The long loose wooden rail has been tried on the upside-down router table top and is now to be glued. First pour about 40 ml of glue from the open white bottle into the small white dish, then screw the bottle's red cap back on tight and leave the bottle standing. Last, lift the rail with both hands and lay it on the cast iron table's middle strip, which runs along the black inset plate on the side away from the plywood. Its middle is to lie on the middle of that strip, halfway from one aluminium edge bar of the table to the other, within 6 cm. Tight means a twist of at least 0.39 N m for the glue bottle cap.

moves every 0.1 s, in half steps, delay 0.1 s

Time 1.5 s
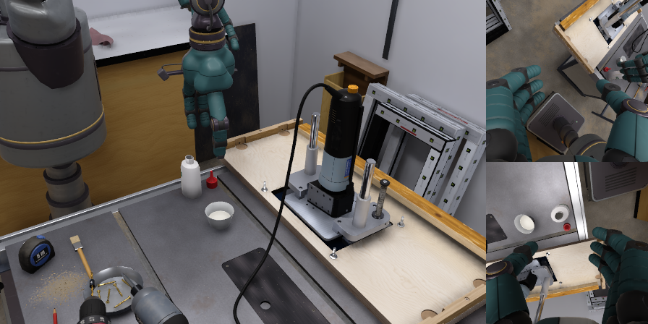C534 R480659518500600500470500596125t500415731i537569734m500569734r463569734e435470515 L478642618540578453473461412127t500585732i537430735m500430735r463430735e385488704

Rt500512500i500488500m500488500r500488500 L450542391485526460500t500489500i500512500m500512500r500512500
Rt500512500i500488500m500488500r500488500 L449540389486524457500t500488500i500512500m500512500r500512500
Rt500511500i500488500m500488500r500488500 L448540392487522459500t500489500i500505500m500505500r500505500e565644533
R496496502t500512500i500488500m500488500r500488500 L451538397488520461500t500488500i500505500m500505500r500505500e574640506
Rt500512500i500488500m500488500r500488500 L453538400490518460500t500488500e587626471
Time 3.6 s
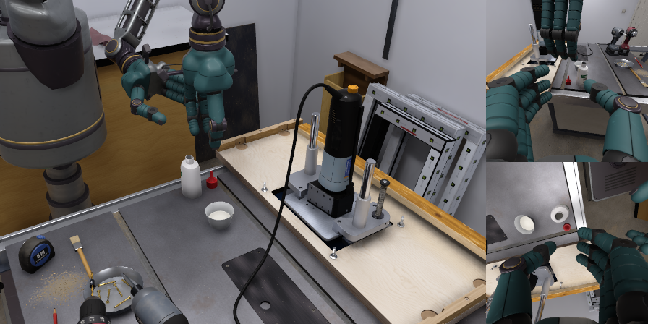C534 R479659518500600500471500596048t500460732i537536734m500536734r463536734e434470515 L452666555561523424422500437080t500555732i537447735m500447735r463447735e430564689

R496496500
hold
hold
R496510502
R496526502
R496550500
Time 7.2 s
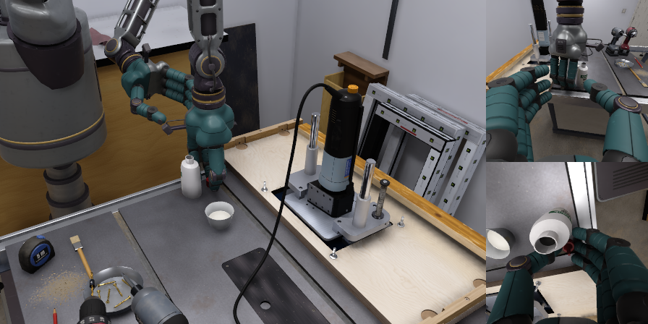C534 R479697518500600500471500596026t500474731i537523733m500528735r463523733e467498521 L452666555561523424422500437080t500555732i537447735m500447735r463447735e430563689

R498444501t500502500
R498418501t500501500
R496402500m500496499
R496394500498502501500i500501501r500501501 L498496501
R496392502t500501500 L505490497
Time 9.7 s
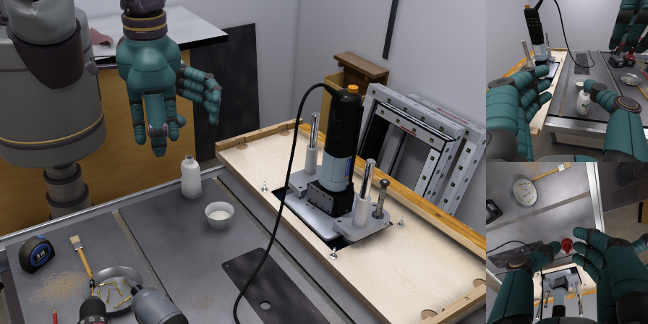C534 R454638473500600500477500597028t500471732i537525734m500527735r463525734e403457510 L467657531561522424422501437080t500555732i537447735m500447735r463447735e437553667

Rt500504500i500499500m500497499r500499500 L431566490e508584468
Rt500505499 L448558483
Rt500504499 L466546480
Rt500502499 L487526480
Rt500501500 L503510485
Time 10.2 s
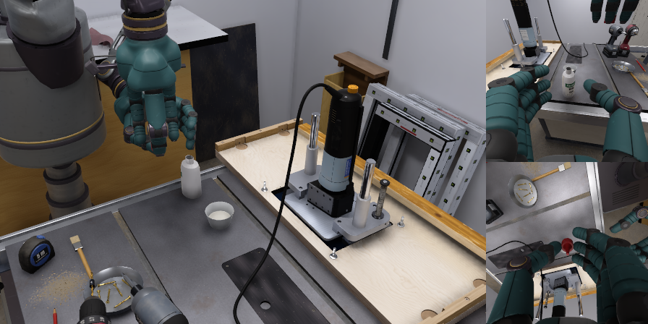C534 R454638473500600500477500597027t500472732i537525734m500527735r463525734e404457510 L451674527562522424422501437080t500555732i537447735m500447735r463447735e439575659

Rm500497499 L505498493
Ri500501500r500501500 L499496498
Rt500501499
Rm500498499
L498498501
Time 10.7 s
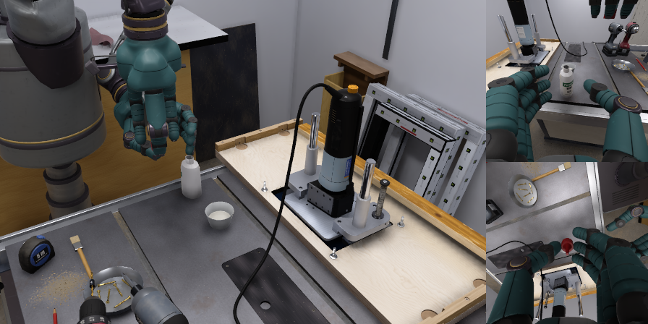C534 R454638473500600500477500597027t500472732i537525734m500527735r463525734e404457510 L452676525561522424422500437080t500555732i537447735m500447735r463447735e439576658

Rt500501500 L503502496
Rt500502500m500497499 L507510492
Ri500499500r500499500 L513524482
Rt500503499 L518534474
Rt500502499 L522536470e503526467
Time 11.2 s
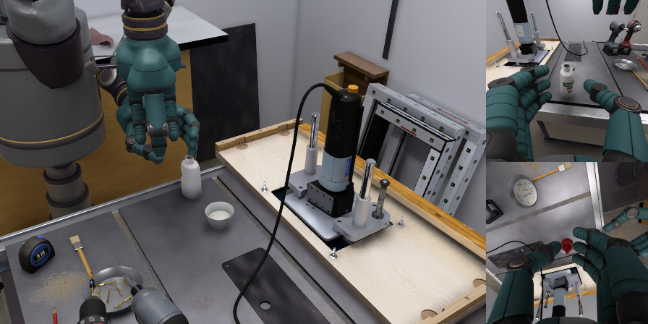C534 R454637473500600500477500597027t500472732i537525734m500527735r463525734e404457510 L454679523561522424422500437080t500555732i537447735m500447735r463447735e439579656

L523534472
Ri500501500r500501500 L521528472
Rt500501500 L520520473
L518516474501500502500
L515512478t500497500i500503500m500503500r500503500
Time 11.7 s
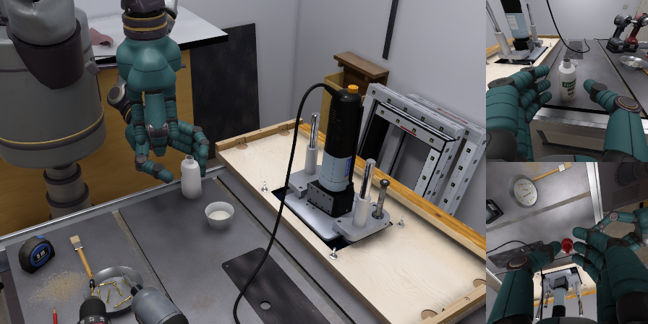C534 R454637473500600500477500597027t500472732i537525734m500527735r463525734e403457511 L461689515561522424422500438080t500555732i537447735m500447735r463447735e439586649

L509508484t500495500i500505500m500505500r500505500
L506504490i500505500m500505500r500505500
Lt500495500i500505500m500505500r500505500
Lt500495500i500506500m500506500r500506500
Lt500495500
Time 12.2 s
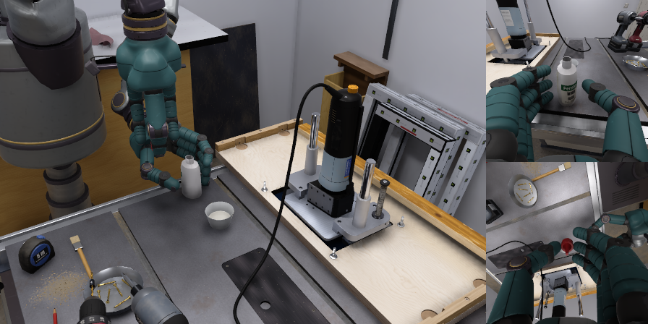C534 R454638473500600500477500597028t500471732i537525734m500527735r463525734e403457511 L464691511561522424422500438070t500550732i537453735m500453735r463453735e439588646

Lt500495500i500506500m500506500r500506500
Lt500495500i500505500m500505500r500505500
Lt500495500i500505500m500505500r500505500
Lt500495500i500505500m500505500r500505500
Lt500495500i500505500m500505500r500505500
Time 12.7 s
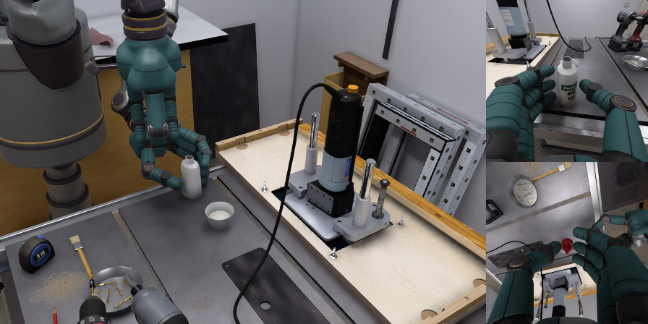C534 R454638473500600500477500597028t500471732i537525734m500527735r463525734e403457511 L464691511561523424422500438056t500544732i537460735m500460735r463460735e439588646

Lt500495500i500505500m500505500r500505500
Lt500495500i500505500m500505500r500505500
Lt500495500i500505500m500501500r500505500
Lt500500499i500505500r500505500
Lt500500499i500501500r500500499
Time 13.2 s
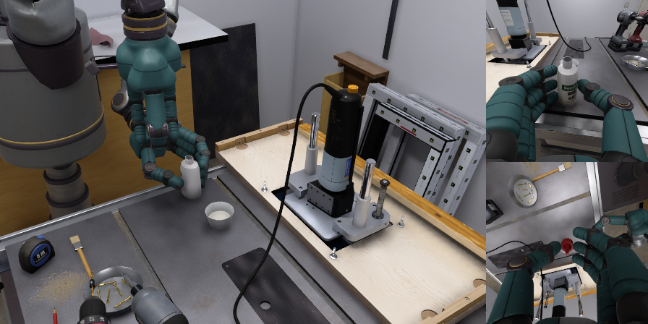C534 R454638473500600500477500597028t500471732i537525734m500527735r463525734e403457511 L464691511561523424422500438045t500539732i537467735m500465735r463466735e439588646

Lt500491498i500504499m500505499r500504499
Lt500482495i500507497m500509497r500507497
L498488501t500477493i500510497m500512497r500511497
L498478501r500512496
L504460495504502495500i500510497m500512497e508460489
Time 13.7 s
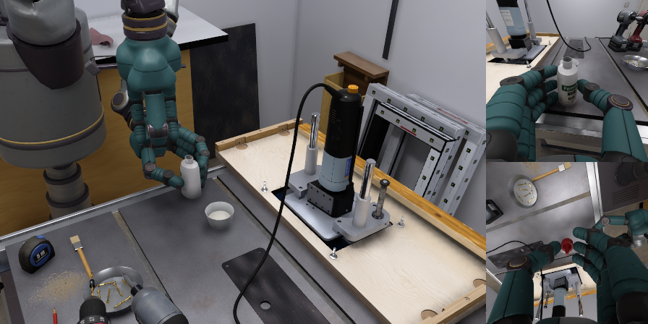C534 R454638473500600500477500597028t500471732i537525734m500527735r463525734e403457511 L464691511561523424422500437042t500537731i537469734m500466735r463467735e439588646

L512450489510504490500
L532456478520508482500r500512497
L545470469527510474500
L552480465529512470500
L553486467532512471500
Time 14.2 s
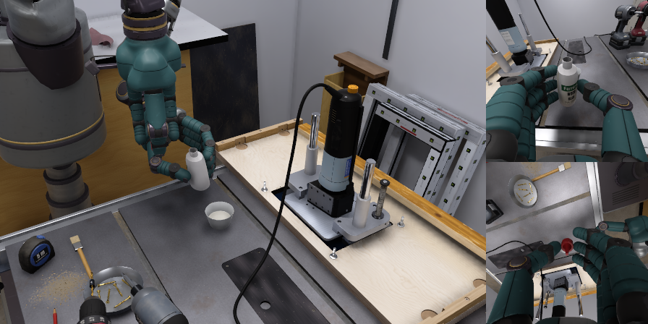C534 R454638473500600500477500597028t500471732i537525734m500527735r463525734e403457511 L472681505560525424420522444042t500537731i537469734m500466735r463467735e441569635

L552486470532512471500
L551488468532512471500e492440418
L553488467530510472500
L553486467530510472500
L550488471531510474500
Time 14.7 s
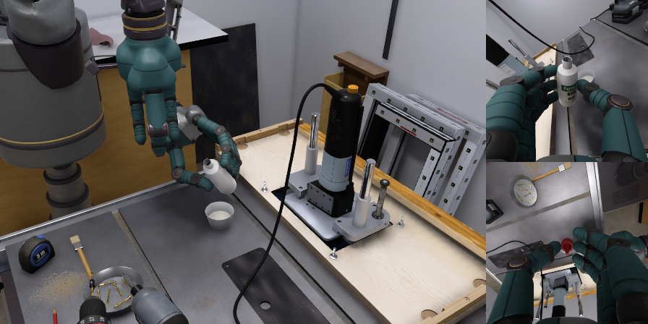C534 R454637473500600500477500597028t500471732i537525734m500527735r463525734e403457511 L486679497558530424424554463042t500537731i537469734m500466735r463468735e440557620

L545488474530508475500
L529498482522504481500
L514504492516502487500
L507502501515504485500
L508496502518508479500
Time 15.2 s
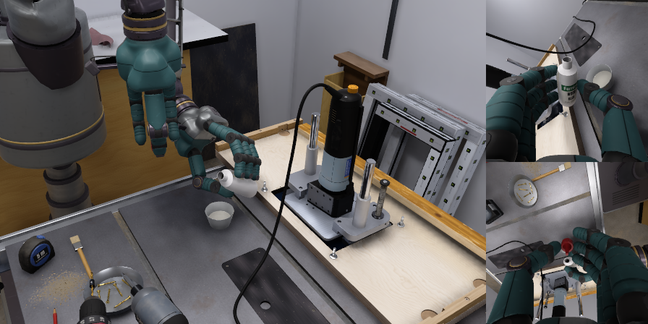C534 R454638473500600500477500597028t500471732i537525734m500527735r463525734e403457511 L497679490558534426436575484042t500537731i537469734m500466735r463468735e436550606

L507496501521512472500
L505498497523512472500
L504504498522510474500e480494447
L504506498521510475500
L501510497521510475500
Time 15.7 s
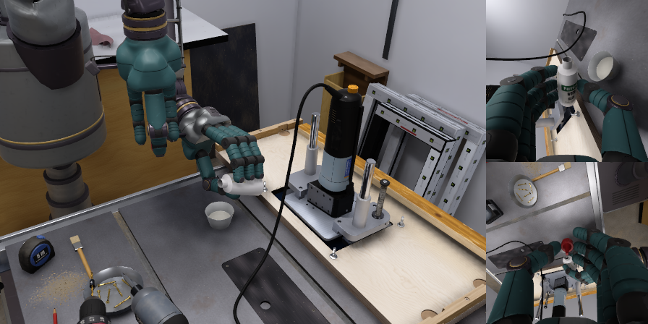C534 R454638473500600500477500597028t500471732i537525734m500527735r463525734e403457511 L499680490558534426455589506042t500537731i537469734m500466735r463468735e432547596

L501512497519508476500
L499506498512504484500
L498500501504500495500
Rm500498500
hold
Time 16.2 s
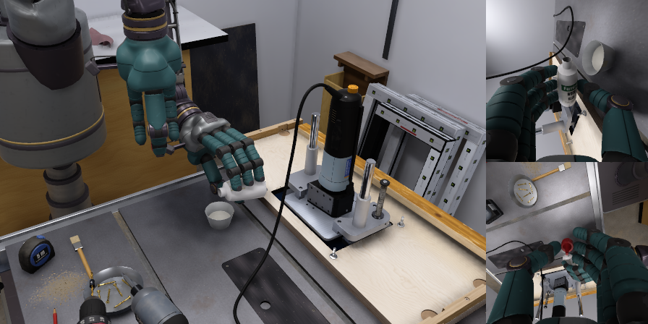C534 R454638473500600500477500597028t500471732i537525734m500527735r463525734e403457511 L500683489559534427471594520042t500537731i537469734m500466735r463468735e429548588

hold
hold
hold
hold
hold
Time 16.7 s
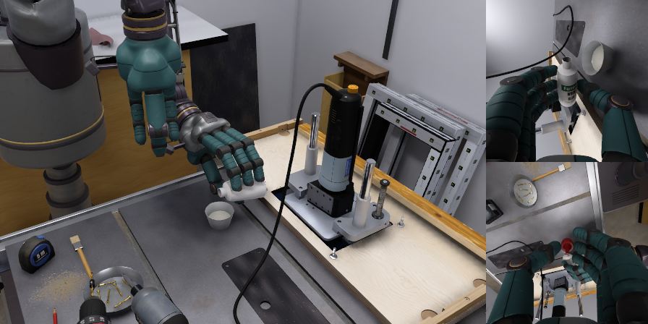C534 R454638473500600500477500597028t500471732i537525734m500527735r463525734e403457511 L500683489559534427470593520042t500537731i537469734m500466735r463468735e429547588

hold
hold
L497496499507504492500
L499496498515508481500
L500492496516510480500
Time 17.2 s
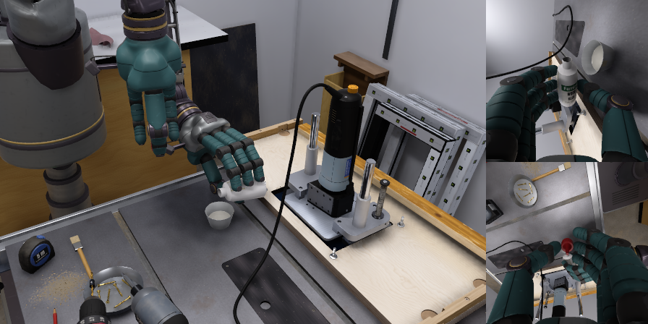C534 R454638473500600500477500597028t500471732i537525734m500527735r463525734e403457511 L500683489559535427473594522042t500537731i537469734m500466735r463468735e429547587

L498492496516508482500
L497492499509504488500
L496496500
hold
hold
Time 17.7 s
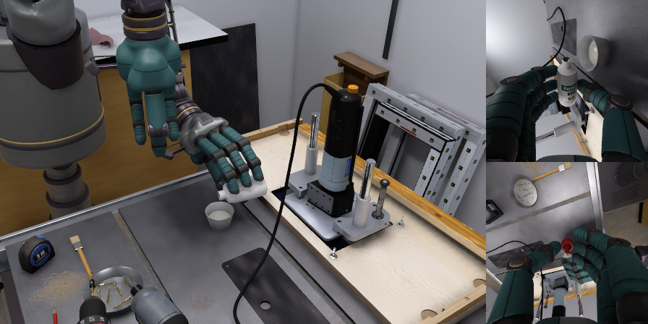C534 R454638473500600500477500597028t500471732i537525734m500527735r463525734e403457511 L500682489559534427487593533042t500537731i537469734m500466735r463468735e426546581

hold
hold
hold
hold
hold
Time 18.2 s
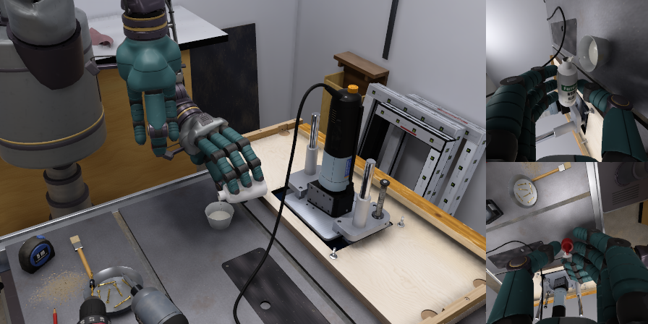C534 R454638473500600500477500597028t500471732i537525734m500527735r463525734e403457511 L500682489559534427487593533042t500537731i537469734m500466735r463468735e426546581

hold
hold
hold
hold
hold
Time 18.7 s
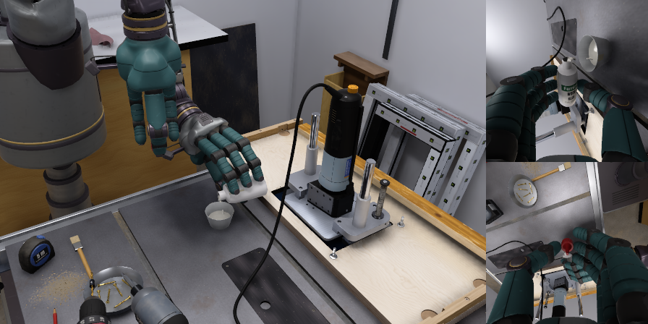C534 R454638473500600500477500597028t500471732i537525734m500527735r463525734e403457511 L500682489559534427487593533042t500537731i537469734m500466735r463468735e426546581

hold
hold
L496492497507504492500
L495490496514508483500e481498465
L495490496511506487500
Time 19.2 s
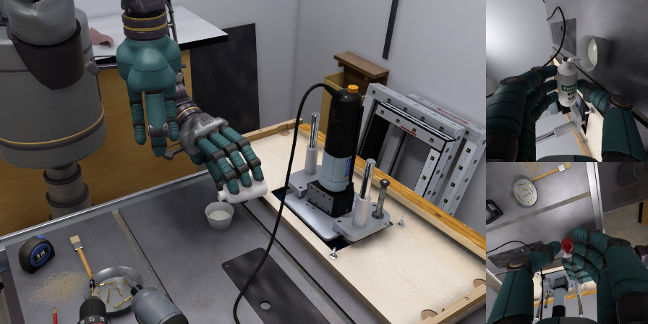C534 R454638473500600500477500597028t500471732i537525734m500527735r463525734e403457511 L500682488559534427489593535042t500537731i537469734m500466735r463468735e425546580

hold
hold
hold
hold
hold
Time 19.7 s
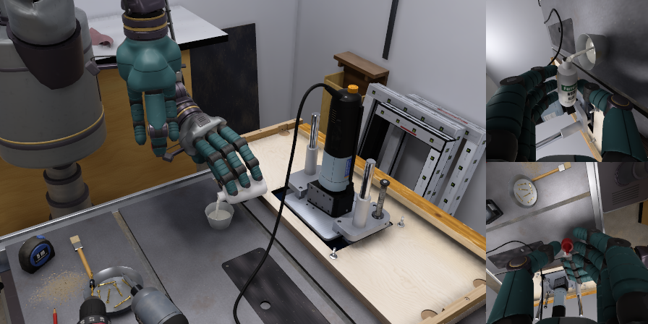C534 R454638473500600500477500597028t500471732i537525734m500527735r463525734e403457511 L500681488559535427495592540042t500537731i537469734m500466735r463468735e423544577

hold
L496496497
hold
hold
hold
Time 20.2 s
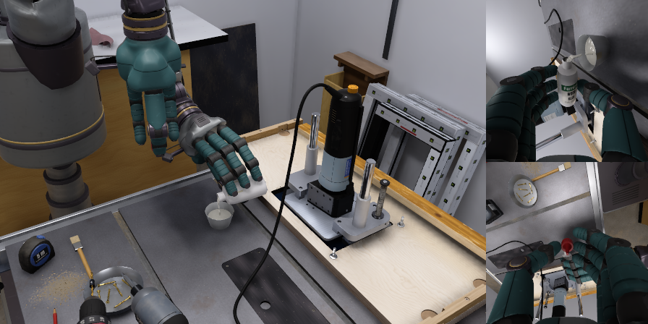C534 R454638473500600500477500597028t500471732i537525734m500527735r463525734e403457511 L500681487559535427495592540042t500537731i537469734m500466735r463468735e423545576

hold
hold
hold
hold
hold
